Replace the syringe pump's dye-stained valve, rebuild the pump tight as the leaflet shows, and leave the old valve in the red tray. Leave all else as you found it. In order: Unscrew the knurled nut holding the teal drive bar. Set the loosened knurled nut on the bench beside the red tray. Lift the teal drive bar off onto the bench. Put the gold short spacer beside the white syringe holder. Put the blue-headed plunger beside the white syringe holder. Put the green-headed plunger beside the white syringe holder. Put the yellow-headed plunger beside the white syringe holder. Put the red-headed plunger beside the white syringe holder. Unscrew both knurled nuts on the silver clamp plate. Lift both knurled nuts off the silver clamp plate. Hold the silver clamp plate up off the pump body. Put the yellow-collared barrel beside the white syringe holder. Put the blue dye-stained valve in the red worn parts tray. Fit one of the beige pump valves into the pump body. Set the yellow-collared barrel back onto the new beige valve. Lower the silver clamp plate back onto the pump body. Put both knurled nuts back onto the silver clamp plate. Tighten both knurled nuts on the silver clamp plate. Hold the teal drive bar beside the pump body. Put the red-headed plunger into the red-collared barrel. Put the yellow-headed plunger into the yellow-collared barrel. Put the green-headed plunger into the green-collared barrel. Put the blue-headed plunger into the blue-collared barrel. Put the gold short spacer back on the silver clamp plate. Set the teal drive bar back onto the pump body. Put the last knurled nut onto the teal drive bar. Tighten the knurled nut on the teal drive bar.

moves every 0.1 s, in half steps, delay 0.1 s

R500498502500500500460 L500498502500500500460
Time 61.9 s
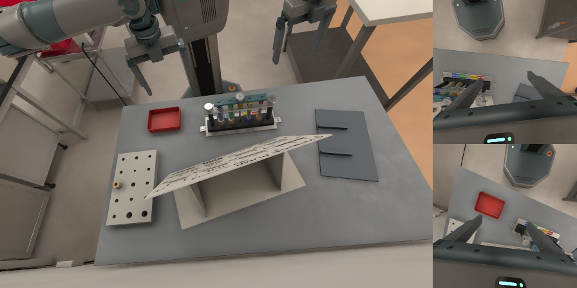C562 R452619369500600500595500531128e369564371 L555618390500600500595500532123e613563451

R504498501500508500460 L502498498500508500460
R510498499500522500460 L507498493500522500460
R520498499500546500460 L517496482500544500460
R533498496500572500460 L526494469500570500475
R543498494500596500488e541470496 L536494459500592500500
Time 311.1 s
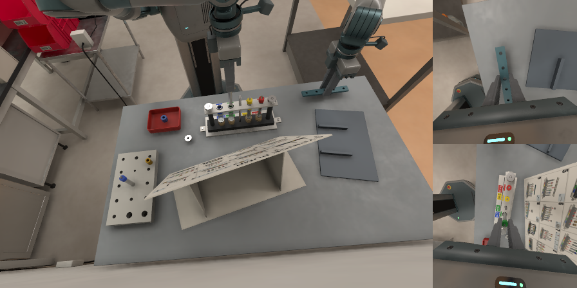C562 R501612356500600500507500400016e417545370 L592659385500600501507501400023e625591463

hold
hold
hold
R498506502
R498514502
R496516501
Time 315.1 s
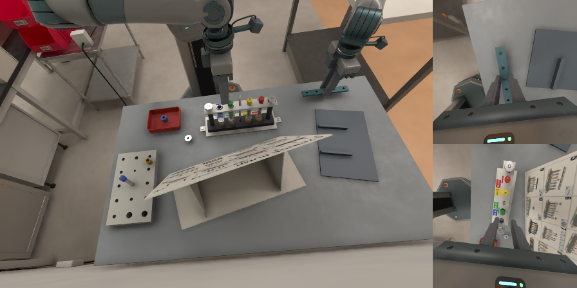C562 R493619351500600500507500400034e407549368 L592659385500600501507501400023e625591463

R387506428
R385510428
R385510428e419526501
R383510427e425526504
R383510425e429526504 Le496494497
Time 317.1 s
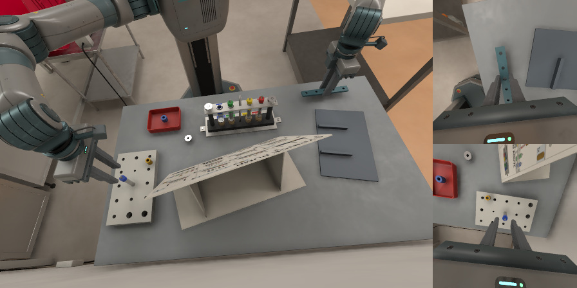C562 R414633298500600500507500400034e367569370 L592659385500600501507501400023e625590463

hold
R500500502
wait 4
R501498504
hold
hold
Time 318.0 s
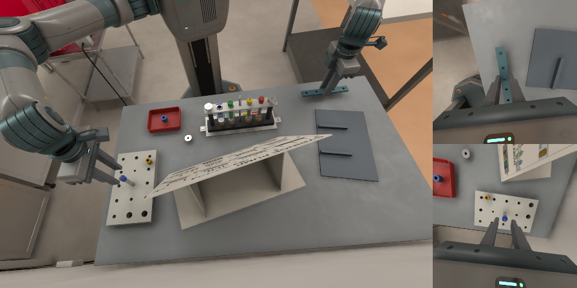C562 R414634299500600500507500400034e367570370 L592659385500600501507501400023e625590463

hold
R500502502
R502508502
R502520502
R500532502
R500538502
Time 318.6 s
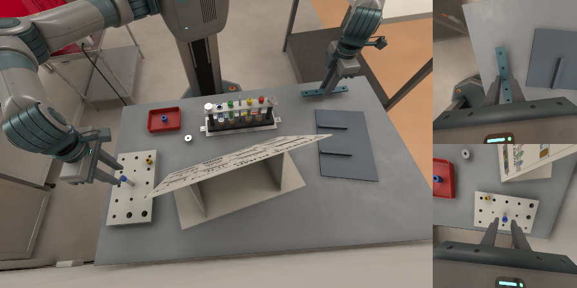C562 R415636299500600500507500400034e366571370 L592659385500600501507501400023e625590463

R498540502
R500530502
R500518502
hold
hold
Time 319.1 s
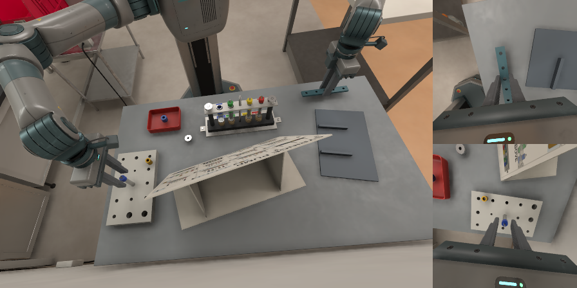C562 R414643299500600500507500400034e366574369 L592659385500600501507501400023e625590463

hold
R500498502500500500466
hold
hold
hold
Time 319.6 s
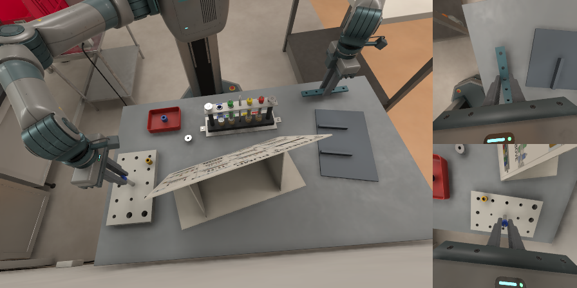C562 R414643299500600500507500400016e366574369 L592659385500600501507501400023e625590463

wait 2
R500488502
R500478502
R500462502
R501448504
R512430512e513464506
R527418524
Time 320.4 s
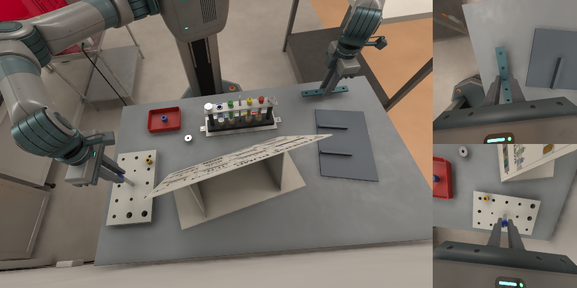C562 R415634299500600500507500400016e367570370 L592659385500600501507501400023e625590463

R554424544
R578436561
R597450574
R604456581
R606458583e538462499
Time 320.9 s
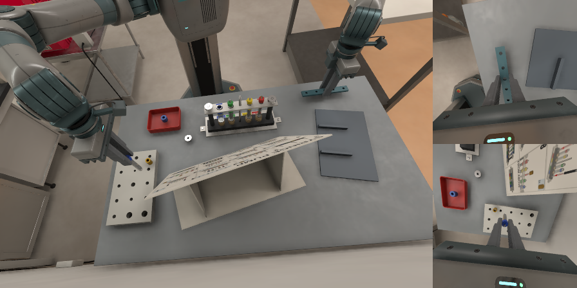C562 R431623310499600499507500400016e370562371 L592659385500600501507501400023e625590463

R605460585
R608460584
R608460584
R608460584
R606460583e567462497
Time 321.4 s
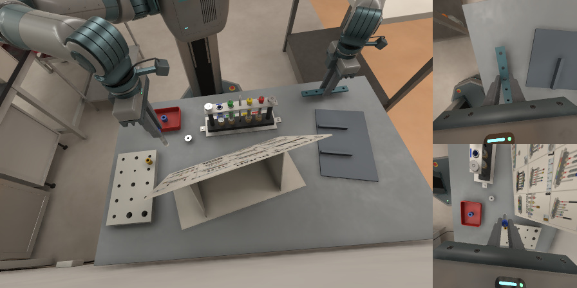C562 R455614329499600500507500400016e380554370 L592659385500600501507501400023e625590463

R606462583e571460500
R606460583e577460501
R608460584e580462503
R606462583e584464506
R602464579e586466508
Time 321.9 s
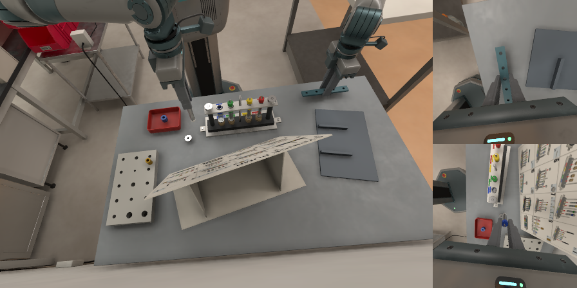C562 R478607345499600500507500400016e395545371 L592659385500600501507501400023e625590463

R595470574e582470507
R576496561
R554522546
R529538526
R511540512
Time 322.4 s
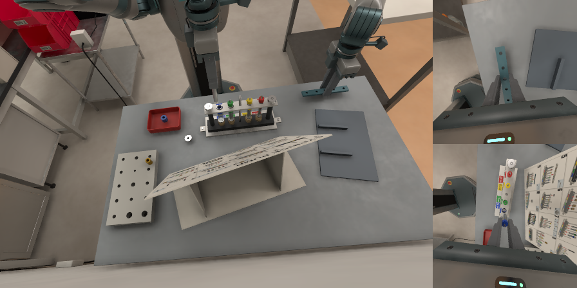C562 R491608355499600500507500400016e407542372 L592659385500600501507501400023e625590463

R501530504
R499518504
hold
R498502502
hold
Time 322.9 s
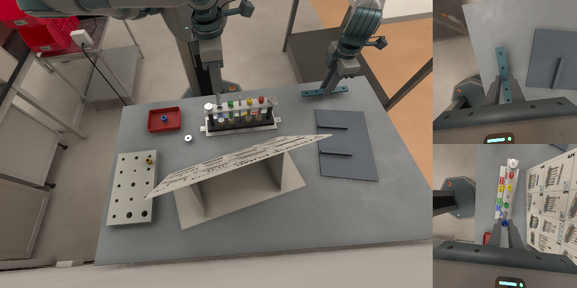C562 R492612356500600500507500400016e408544371 L592659385500600501507501400023e625590463

hold
hold
hold
R494498501
hold
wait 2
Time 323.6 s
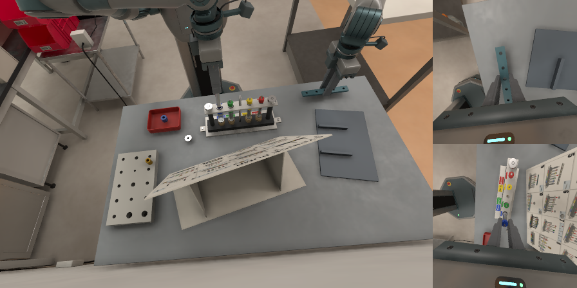C562 R491612355500600500507500400016e407544370 L592659385500600501507501400023e625590463

hold
R498506502
R498512502
R498514502
R498510500
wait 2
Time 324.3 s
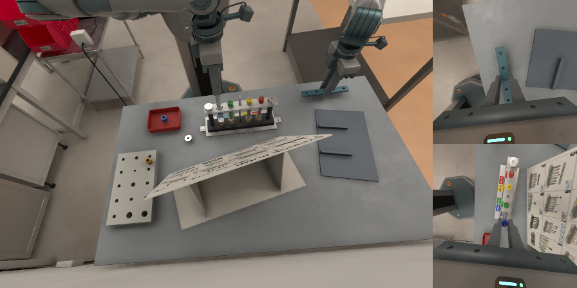C562 R491614355500600500507500400016e407545370 L592659385500600501507501400023e625590463

hold
R498512502
R498526502
R496544501
R496554501
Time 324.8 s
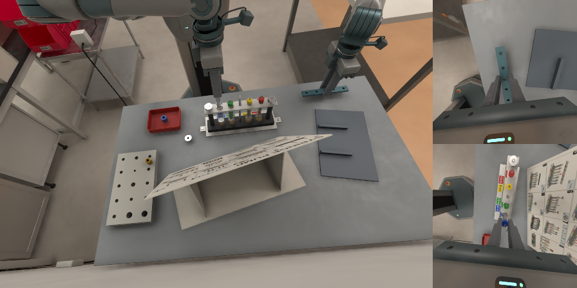C562 R491618355500600500507500400016e407547369 L592659385500600501507501400023e625590463

R496562501e502528486
R497564504e504528486
R498554502e504524488
R498544502
R498528502
